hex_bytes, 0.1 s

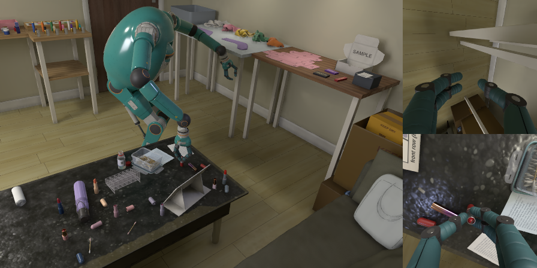R -42 968 1353, 0 100 1, -94 0 33, 3, tips 0 -12 145, 12 8 146, -12 9 146. L 296 806 2234, 48 87 13, 74 -48 47, 27, tips 0 23 145, 12 -21 146, -12 -21 146. Base. Camera 1438, 3 51 86, 100 -6 0

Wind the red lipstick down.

80680480C7FC8049A4FFF800800800800800800800800800800800800800800800C76800800800800800800800800800800800800
